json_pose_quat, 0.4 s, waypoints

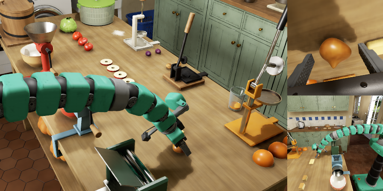R 903 -51 30, 52 -3 -86, 7 100 0, 85. Camera 303 -703 808, 46 70 -55, 85 -52 4
{"arm": {"position": [0.903, -0.051, 0.030], "rotation": [0.268, 0.033, 0.963, -0.009], "gripper": 0.085}}

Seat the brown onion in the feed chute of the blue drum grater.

{"arm": {"position": [0.903, -0.051, 0.027], "rotation": [0.272, 0.027, 0.962, -0.010], "gripper": 0.045}}
